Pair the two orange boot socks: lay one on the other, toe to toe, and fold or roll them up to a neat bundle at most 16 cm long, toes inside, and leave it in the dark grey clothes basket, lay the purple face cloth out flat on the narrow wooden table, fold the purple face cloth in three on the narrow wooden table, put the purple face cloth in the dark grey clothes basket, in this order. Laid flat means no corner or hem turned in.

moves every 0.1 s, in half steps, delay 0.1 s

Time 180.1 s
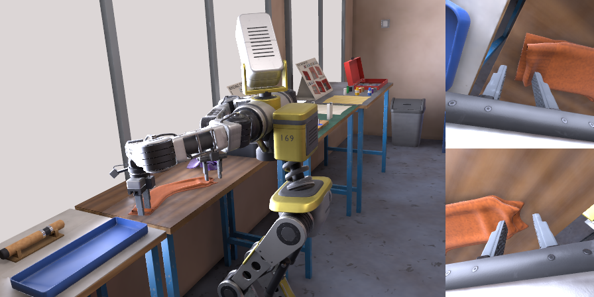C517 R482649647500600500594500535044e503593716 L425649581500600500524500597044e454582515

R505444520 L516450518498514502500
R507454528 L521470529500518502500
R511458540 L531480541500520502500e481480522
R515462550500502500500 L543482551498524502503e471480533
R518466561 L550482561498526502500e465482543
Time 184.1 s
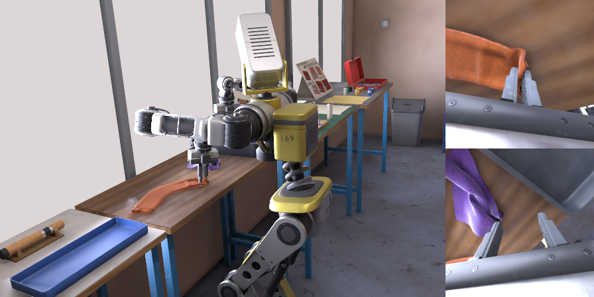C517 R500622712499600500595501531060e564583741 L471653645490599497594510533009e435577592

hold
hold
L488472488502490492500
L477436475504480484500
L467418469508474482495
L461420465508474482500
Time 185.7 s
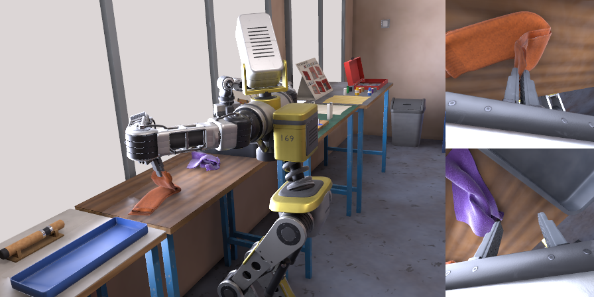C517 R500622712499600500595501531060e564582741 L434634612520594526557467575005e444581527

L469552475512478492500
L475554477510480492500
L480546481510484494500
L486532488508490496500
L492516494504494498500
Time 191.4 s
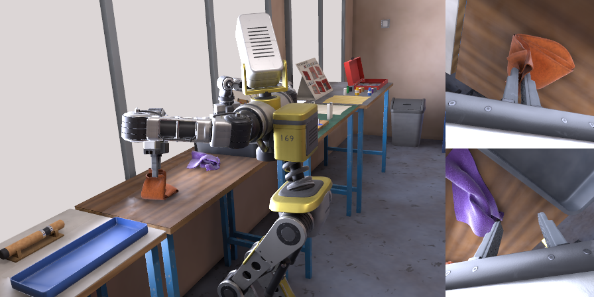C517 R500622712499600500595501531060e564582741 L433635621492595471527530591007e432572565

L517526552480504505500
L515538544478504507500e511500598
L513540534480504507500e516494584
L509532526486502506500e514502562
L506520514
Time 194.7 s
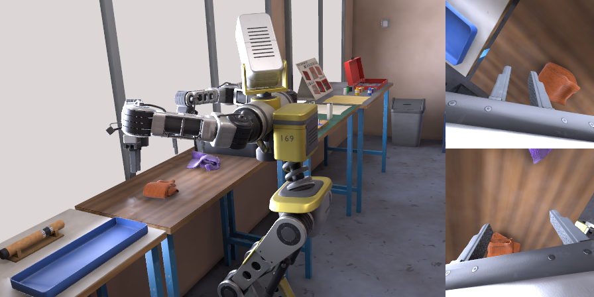C517 R458627657500600500600500491097e501580715 L416622601494598481507519598030e439564542

R436528418500516502500 L462492437514488496500
R440530420500516500505 L462492439514488496500
R442530426498514502500 L466494443512490496500
R446528432498514502504 L467494449510490498500
R454524441500512502500 L471496455510492498500
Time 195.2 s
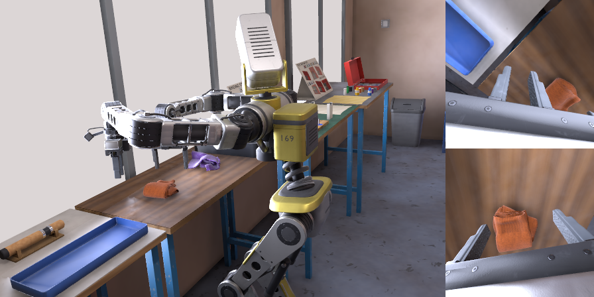C517 R442634635500600500597500476106e487583691 L406620584498600494497506600030e445569527

R461518451500510502500 L477496463508494498500
R479510473 L489498478504496498500
R492504494
hold
hold
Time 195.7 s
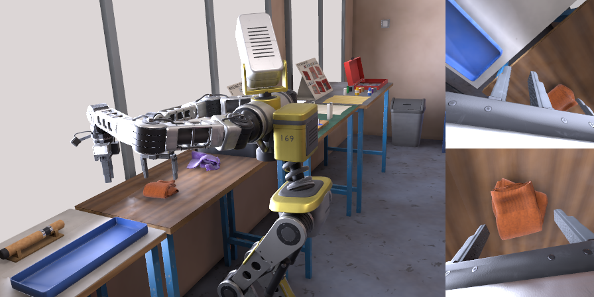C517 R434639625500600500595500469110e484585677 L401619576500600500492500600030e448572523

R500526500
R500552500
R500562500
R500556500
R500542500
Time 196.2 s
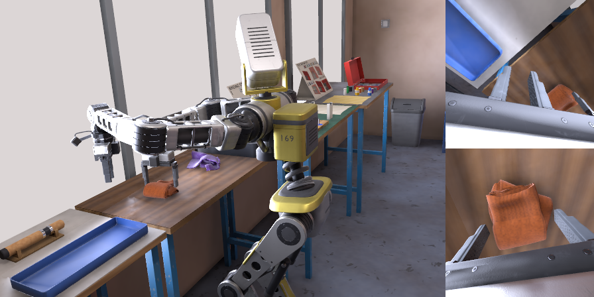C517 R434649625500600500595500469110e484591677 L401619576500600499492501600030e448571523

R500530500
R500516500
R500506500500500498462
hold
R502504498500500498490
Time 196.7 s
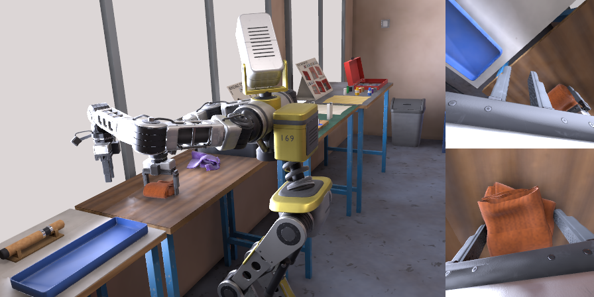C517 R434654625499600500595501469095e484592677 L401619577500600499492501600030e448571523

R504504498500500498490
R502502500500500498490
R502502500498500498490 L498500500
R502500500498500498490
R502500500500500498490
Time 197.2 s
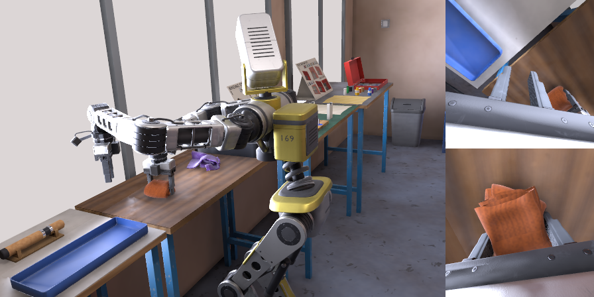C517 R434654625499600500595501469058e484592677 L401619576500600499492501600030e448571523

R500500500500500498490
R500500500500500500490
R500502500500500500490
R500500500500500500490
R500500500500500498490
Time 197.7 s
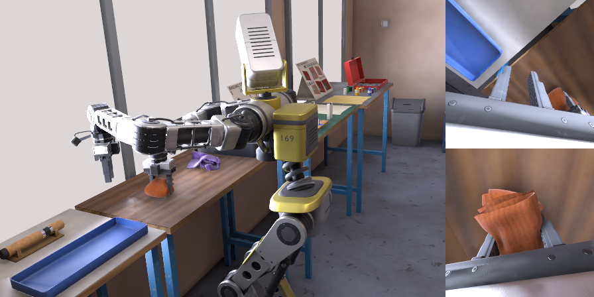C517 R434654625500600500595500469043e484592676 L401619576500600499492501600030e448571523

R500500500500500500490
R500502500500500500490
R500502500500500500490
R500502500500500500490
R500500500500500500490
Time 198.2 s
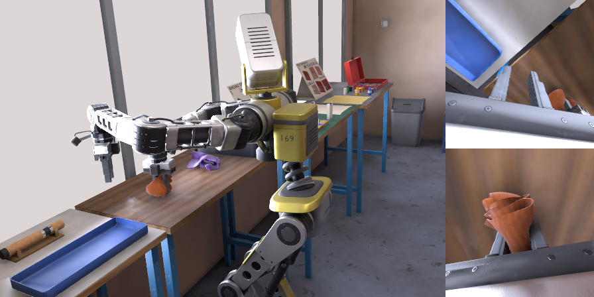C517 R434654625500600500595500469025e484592676 L401619576500600499492501600030e448571523

R500500500500500500490
R500502500500500500490
R500502500500500500490
R500502500500500500491
R500502500500500500491
R500502500500500500491
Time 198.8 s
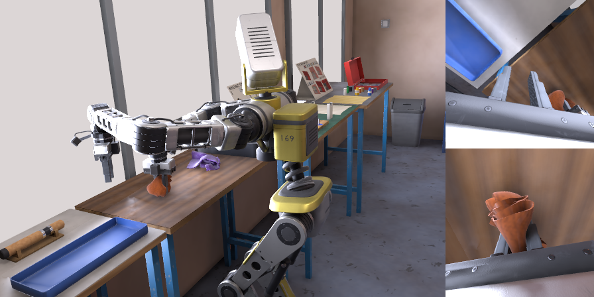C517 R434654625500600500595500469017e484592676 L401619576500600499492501600030e448571523

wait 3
R500476500
R502450504
R506434516
R513430530500502500500
R521426551
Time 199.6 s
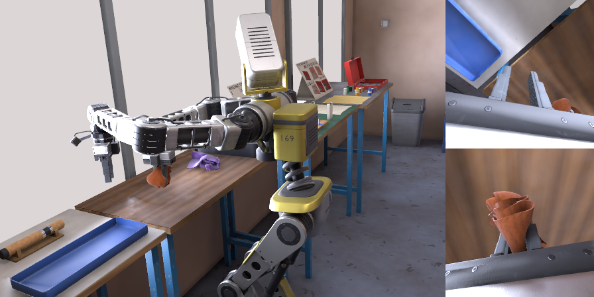C517 R435641628499600500595501469017e484586681 L401619576500600499492501600030e448571523

R528428569500502498500
R532442579500504498500
R532458581
R532474579500504498500 L502500504500498500500
R532486577 L504500510500496500500
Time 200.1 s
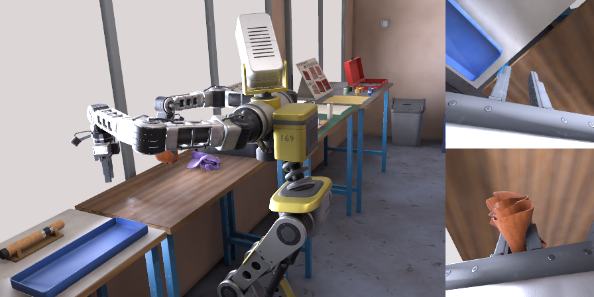C517 R443627648500600499594500466017e492579702 L401619577500600499492501600030e448571523

R532492579500504500500 L507502520500494500500
R534494583500504500500 L509504526500492500500
R534494585500504498500 L513504534500488500500
R536494587500504498500 L517504542500486500500e487486522
R536494589 L519504551500484500500
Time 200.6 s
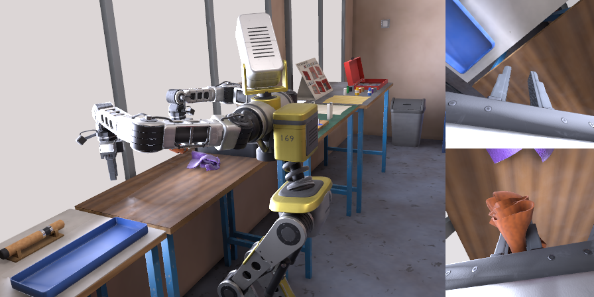C517 R452625671500600499593500463017e505579720 L404620585500600499483501598030e446570526

R538496591502504500500 L521504555500480500500
R538496591502506500500 L524506561500478500500
R537496593 L526506565500478500500
R539496595500504498500 L526508569500478500500
R539496593500504498500 L528508571502476500500
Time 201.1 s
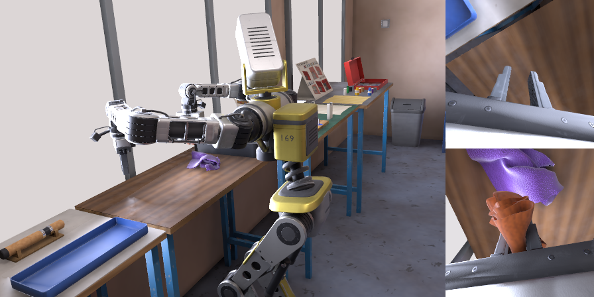C517 R463624696500600500592500460017e524580733 L411622602500600499463501593030e440567537

R537496593500506500500 L530508575502474500500e483482552
R537498593 L530508577500474500500
R537500593500504500500 L528506577500474502500
R537500593500504498500 L530506577502474500500
R538498591500504498500 L530508575502474500500
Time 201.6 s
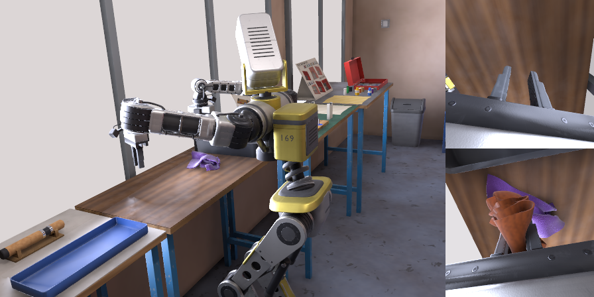C517 R473623722500600499590500457017e542581740 L419624622500600499442501581030e436564553

R536498589502506500500 L528508575500474500500
R536500587 L528506573500476500500
R534500585500504500500 L526506571500476500500
R534502583500504500500e534496503 L524506567500478500500e502492562
R534508585e530496501 L524506563502478500500e504492558
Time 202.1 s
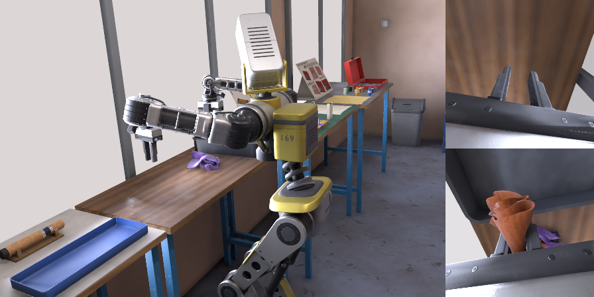C517 R482623743500600499589500454017e552582741 L425625640500600499426501567030e434563568

R536512585502504500500 L523506555502480502500
R534518583 L521506551500484500500
R530516573500504500500 L517504544500486500500
R524514561 L513504536500488500500
R513506534 L507502520502492500500
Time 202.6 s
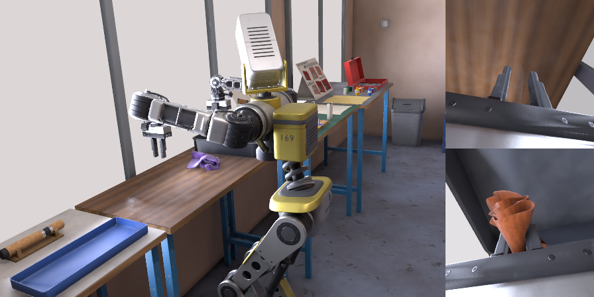C517 R491627766500600499588500452017e558582741 L431627655500600499415501553030e436562584

R504502510
hold
hold
R500500500500502500500
L500500500
hold
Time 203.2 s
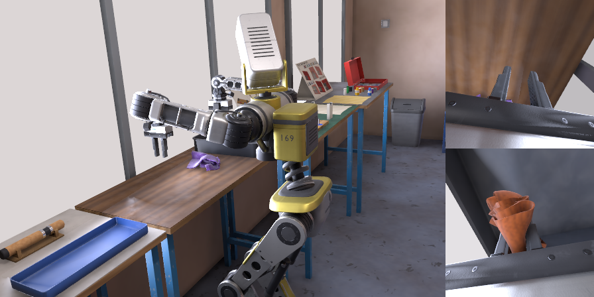C517 R492628767500600500588500452017e558582741 L431627656500600500415500552030e436562584

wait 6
R502544506
R504588512
R506602514
R506590510
R504566506
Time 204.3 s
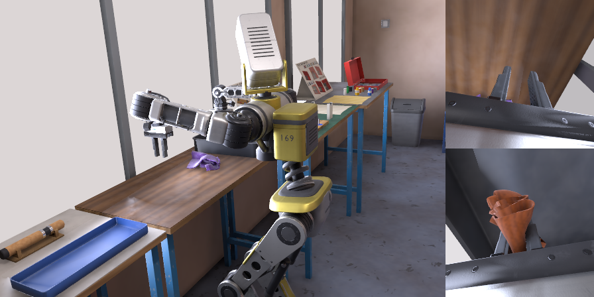C517 R492645769500600499588499452017e559588741 L431627656500600500415500552030e436562584

R502542502500500500528
R500518500
R500502500500500500540
R500494500502500500535
R500494500502500500536
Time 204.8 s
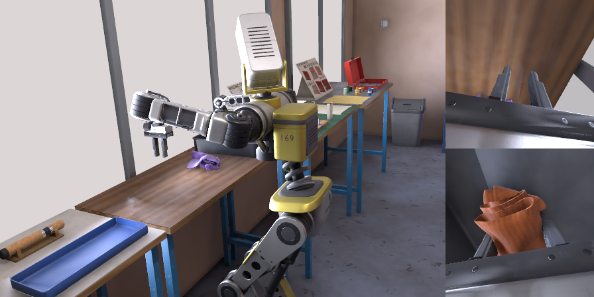C517 R493652770500600499588500452080e558589741 L431627656500600500415500552030e436562584

R500492500
R500492500
hold
R500498500
hold
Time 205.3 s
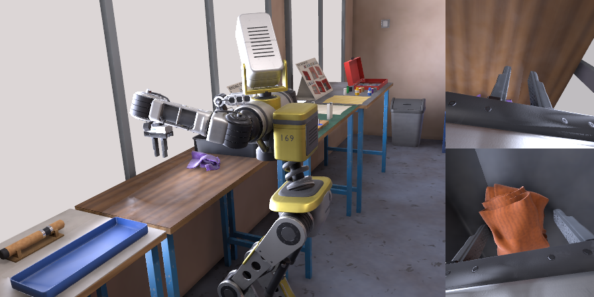C517 R493651770500600500588500452109e559589741 L431627656500600500415500552030e436562584

hold
R500456500 L510504516502494498500
R498416498500500500486 L519508535504490498500
R492410492 L525508547506486496500
R484430484498500500486e490476502 L527508553508484496500
R473448473e482480500 L530510557508482494500
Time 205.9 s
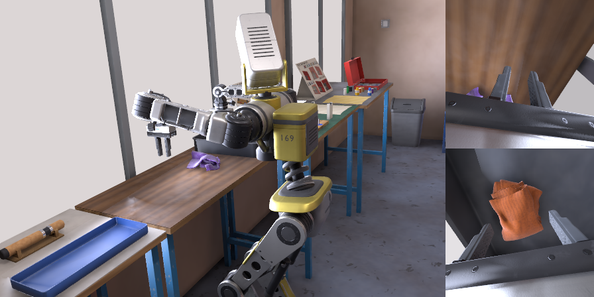C517 R492635769500600500588500452082e558584741 L436628663502600503411501545030e437564591

R467464465500502500491e474486499 L532510559508480494500
R465482463500506498500 L532510561508480494500
R463494463500510496491 L532510561508482494500
R459500461500518492500 L532510561508482494500
R455500459502526490491 L530512557508482492500
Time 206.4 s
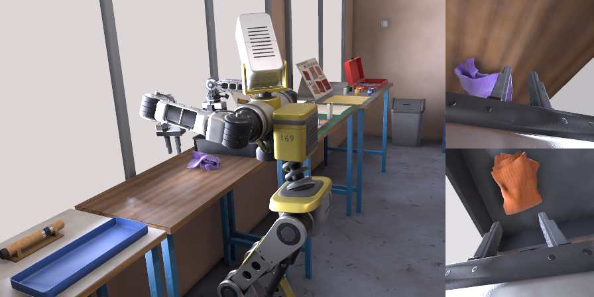C517 R483628759502600500585498447063e549582741 L444631680506599511404503529030e442568603

R455500457504530488500 L529512553506482492500
R455500457504532488491 L527512549506484494500
R457500459504530488500 L523512543506488496500
R461498461504526488492 L517514534504490496500
R467498463502520492500 L513514524504492496500
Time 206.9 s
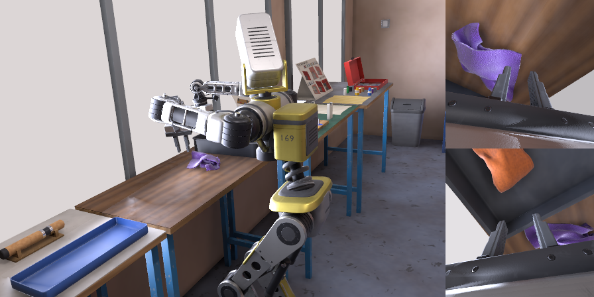C517 R472628749512599501568493427045e536582738 L451634692510598517401507516030e446571611

R475504467502514496497 L510514514502494498500
R481524473502508498500 L504518506
R487544478500502498497 L500520502
R488558482 L498522500
R492560486 L500518500
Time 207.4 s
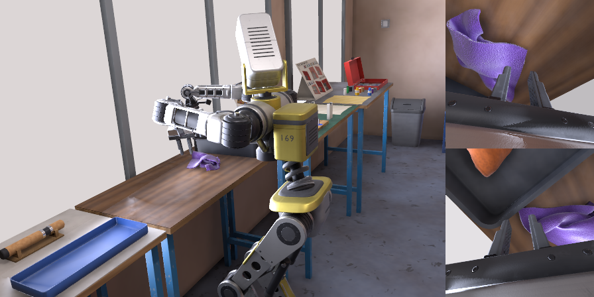C517 R465635740517598501559491420031e527585735 L453639696511598519401509511030e447575614

R496538492 L500512500
R498512498 L500504500
hold
hold
R500536498498496504500 L500534498502504500500e498512500
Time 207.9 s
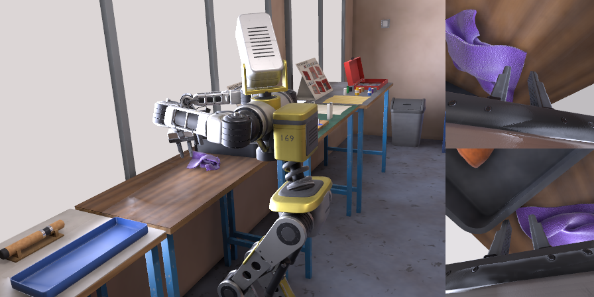C517 R464641739517598501559491420031e527587735 L453641696511598519401509511030e447576614

R502570496498492508500 L500566498502508500500
R502564498 L500562500
R502536500 L500536500
R502514496 L504516498
R506506494498500500491 L508506498502500500491
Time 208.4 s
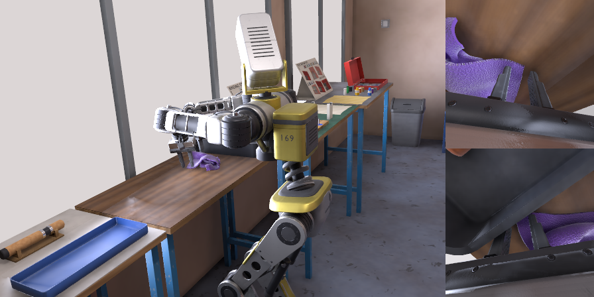C517 R464653738514599501562492422030e529592735 L453653695511597520401509515030e447582615

R506504492 L512502498
R506504492500500500482 L512502498500500500483
R506504492 L510502498
R508506492500500500493 L510502500498500500470
R506506494500500498493 L508502500
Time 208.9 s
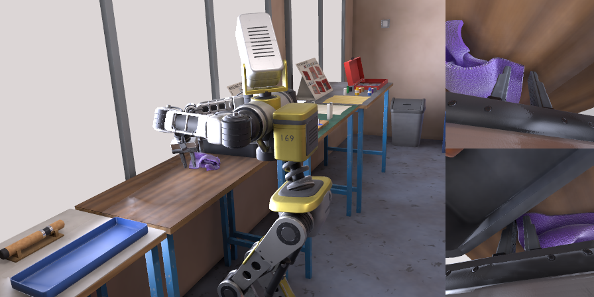C517 R466653736513599501562492422007e530592736 L456653695511597520401508515005e447581615

R504508496 L504504500
hold
hold
hold
R508480490498498500500 L504478490498502498500
R513452480496496498500 L507450478496506498500
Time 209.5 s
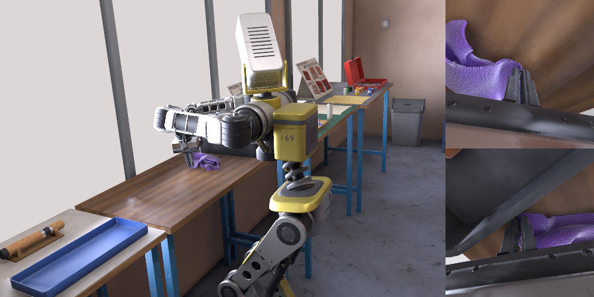C517 R466653736514599501562492422006e530592736 L456653695511597520401508515004e447581615

R517432472496494498500 L505434466494508498500
R519426467496494498500 L507428458494510498500
R523424459494492496500 L509424450492512498500
R525422451492490496500e506468504 L512422444490514498500
R530420445492488496500 L514422436488514496500
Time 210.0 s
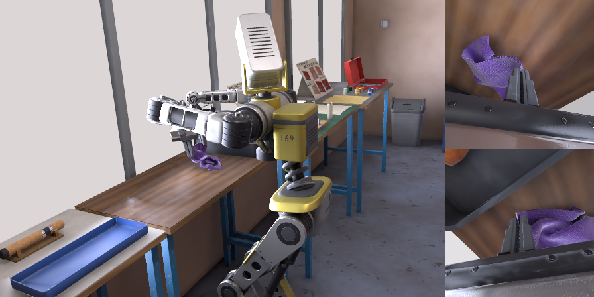C517 R471634726516599497567487427004e534584738 L459634684514598513403511523003e443568605

R534422441492488496500e510442500 L516422430488516496500
R538426439490488494500e514426498 L518424428488516494500e493456454
R540428439490490494500e514436496 L520428429488516494500
R544436439490490496500e516450496 L524434431490516494500
R546444437492490496500e518458496 L528444431490514494500
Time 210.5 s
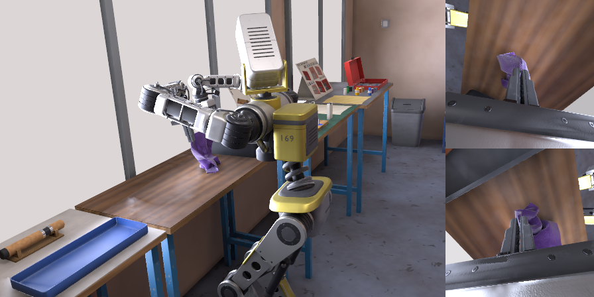C517 R481614710520598492574480436004e538569737 L463614665519598501408518535003e440556592

R550448437492490496500e518466496 L530448433490514494500
R554452435492490496500 L534450431490514494500
R558454432490490498500 L538452429490514494500
R564454428490490498500 L542454427492512494500
R568460428492492498500 L546460427492512494500
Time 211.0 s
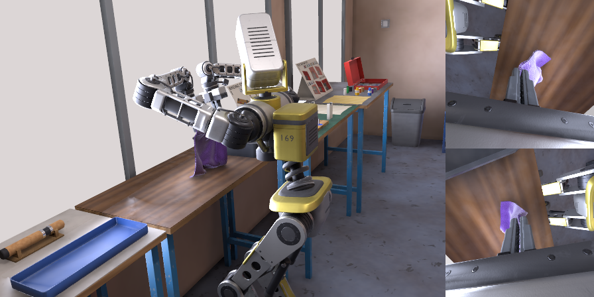C517 R496600692523596487579474445004e543562737 L473600646524597491414525545003e440550581

R572466430494494498500 L552466429492510494500
R576476434494494498500e520478495 L560474436494508496500
R578484438e524480497 L566484442496506496500e509480472
R580494444496498498500e526486499 L573494446
R577504450e526488499 L575504450
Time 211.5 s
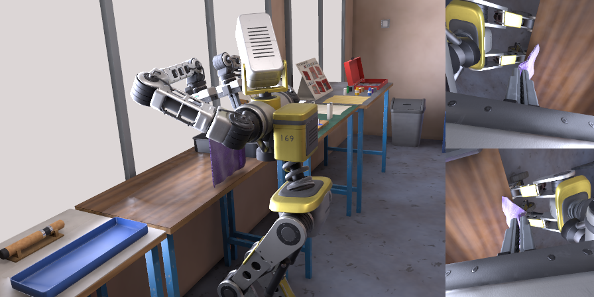C517 R516593675525596485582471450004e549557736 L488593629526595485419530550003e442545572

R559518464 L559518464
R535532477 L535532479
R508544492 L510546496
R490550506 L490552508
R476546515 L476546515
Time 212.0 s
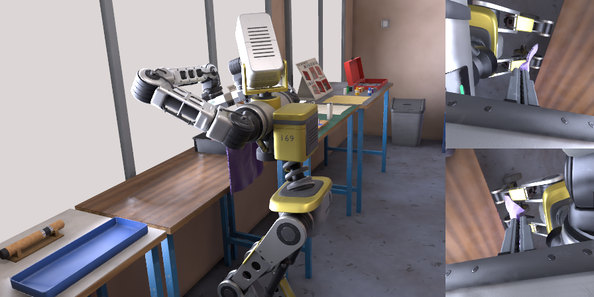C517 R527601668526595484582470451004e551560737 L499601622527595484419531550003e441547573

R463538521 L465538521
R451532529 L453532529
R445528535500500500495 L443528534
R439528536e484514502 L439530538e492520510
R437532538 L437532538
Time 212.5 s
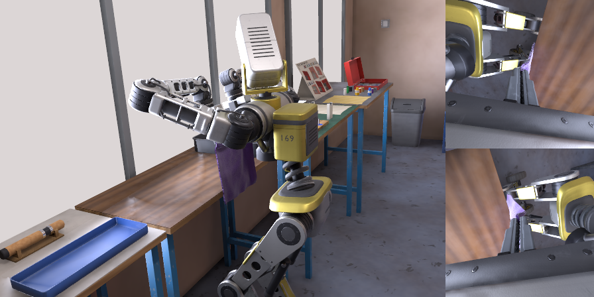C517 R516610675526595484581469451003e548565739 L488610629527595484419531550003e438553575

R437536538 L437536538
R437542538 L437542538
R435546540 L437548540
R433550540 L433550542
R431554542e468516495 L431554542
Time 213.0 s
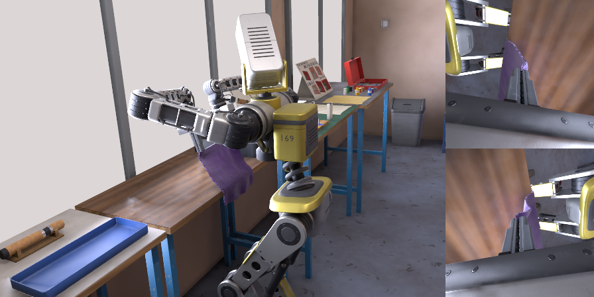C517 R497622686527595484581469451003e539572738 L469622640527595484419532550003e435563581

R429556542 L431556542
R429556542 L431558542
R429558542 L431558544e503534538
R427560544 L429560546e509532548
R423562546 L425562548e513540554
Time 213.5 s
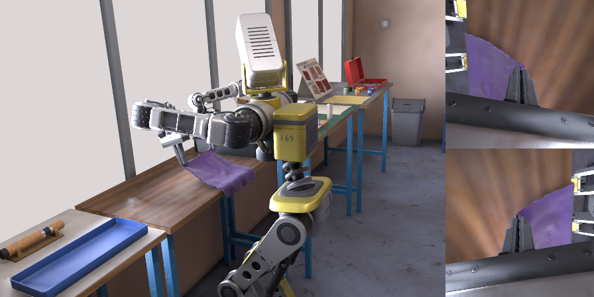C517 R478638698527595484581469451003e528578735 L450637652527595484419532550003e435573591

R425560544 L429560546e516546556
R431552540 L435554542
R445538533 L445540537
R457524525 L457526527
R474512515 L476512515
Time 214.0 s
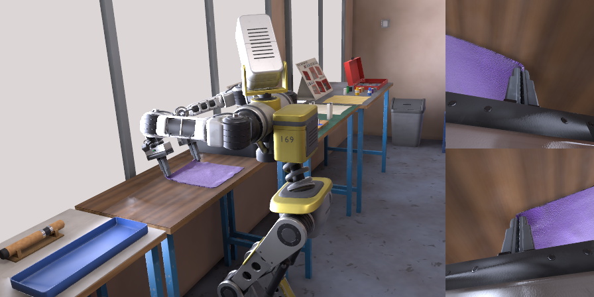C517 R461651708527595484581469451003e515585728 L433651663527595484419532550003e441584606

R486504506500500502523 L488504508500500502523
R488500506 L490500508
R484496508500500500532 L486496512500500500526
R484490508 L486490512
R486492508 L488492510
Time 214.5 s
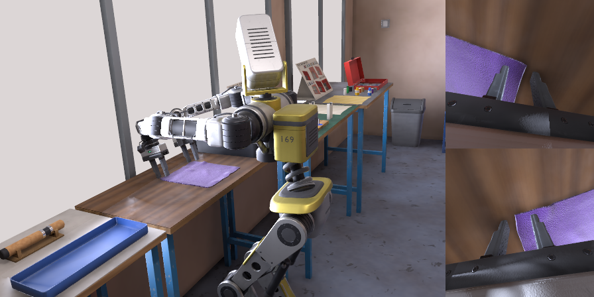C517 R457652711526595484581469451040e513586727 L429652665527595484419531550040e443586609

R492494504 L494494504
hold
hold
hold
R500496500e500488500 L500496500e500496500
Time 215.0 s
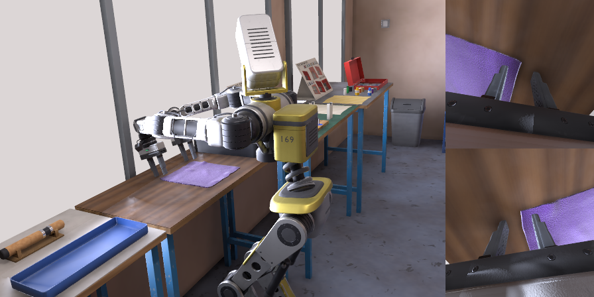C517 R455651712526595484581469451040e511585725 L427650666527595484419531550040e445586611

R500486500e502478500 L500486500e500484500
R500470500e500470502 L500472500e500474498
R500458500e502464504 L500458502e498462498
R500460502e502466502 L500462500e500464498
R500468500e502470502 L500470500e500468498
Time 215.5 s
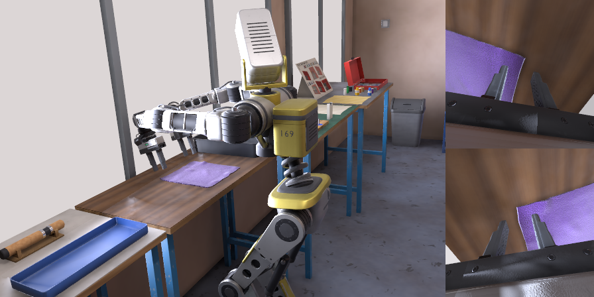C517 R455643712526595484582469451040e511579725 L427643666527595484419531550040e445580611

R500472500e500470502 L500472500e500470498
R500470500e500468500 L500468500e500470500
R500468500e500468502 L500468500e500468500
R500470500e500470502 L500472500e500468500
R500472500e502470500 L500470500e500468500
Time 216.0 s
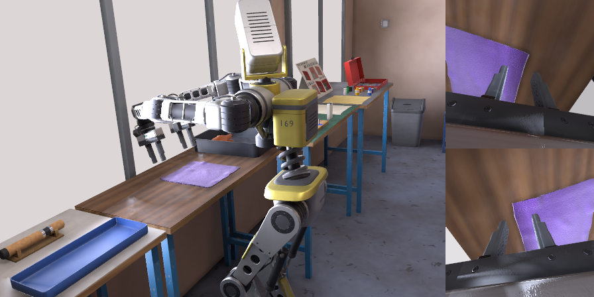C517 R455634712526595484581469451040e512569726 L427634666527595484419531550040e445570611

R500472500e500470502 L500470500e500470498
R500466500e502468500 L500468500e500468498
R500468500e500468502 L500470500e500470500
R500470500e502468500 L500468500e500470500
R500472500e500470500 L500470500e500472500
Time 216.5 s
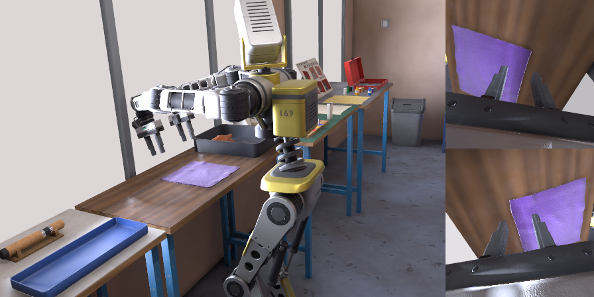C517 R455626712526595484581469451040e512561726 L427626666527595484419531550040e445562611

R500472500e500470502 L500474500e500470500
R500480500e500474500 L500482500e502476500
Re500486500 Le502488502
hold
hold
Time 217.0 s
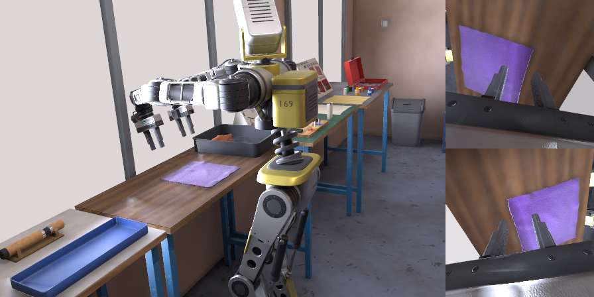C517 R455622712526595484581469451040e511556725 L427622666527595484419531550040e445557612

hold
hold
R518506488504500504497 L518506488504500504497
R537514475506500508496 L537512477506500508496
R551516465506500510500 L551516465506500510500
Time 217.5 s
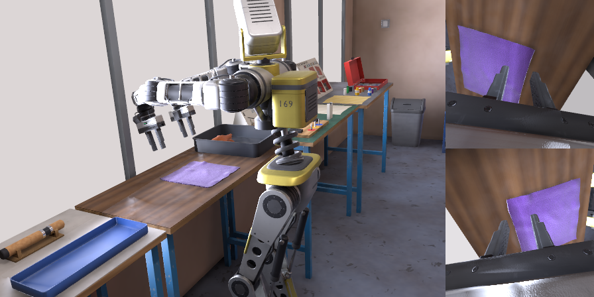C517 R459623709524596486582473450036e516555729 L431623664524596486418528550036e440555605

R559518462506500512500 L559520462506498512500
R565524458508500512500 L567524458508498512500
R569526454508500512496 L571524456510500512496
R571526452508500512500 L573526454508500512500
R571526452508500514500 L573526454508500512500
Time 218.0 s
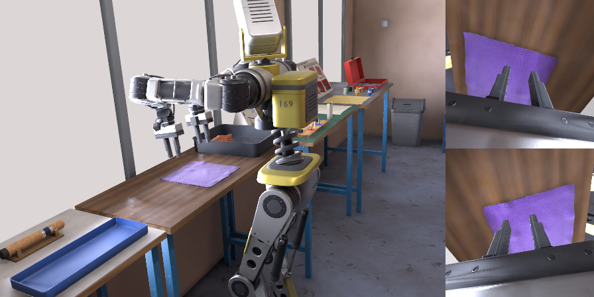C517 R477630698512599493585487449032e530556736 L449630652512599493415513551032e434550589

R571528450508500514500 L575528452508500512500
R575530448508500514497 L575530450508500514497
R579534448508500512500 L577534450508500514500
R579536448508500512500e514522502 L581536450510500514500
R573534452508500512500e504526498 L575534452508500512500
